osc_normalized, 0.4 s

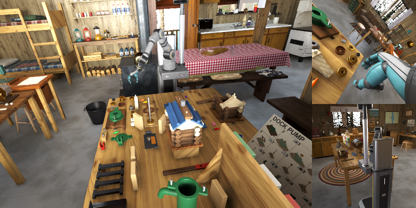R 387 -373 964, -1 0 -100, 1 -100 0, 46, tips 12 10 104, 18 68 105, 4 68 105. Base. Camera 1851 -257 1545, -87 4 -49, 8 99 -6

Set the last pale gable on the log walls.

[-0.013, 0.001, 0.006, -0.002, -0.004, 0.000, -0.13, 0.000, 0.000, 0.000, 0.000, 0.000, 0.000, 0.000, 0.000, 0.000, 0.100, -0.002, 0.010]
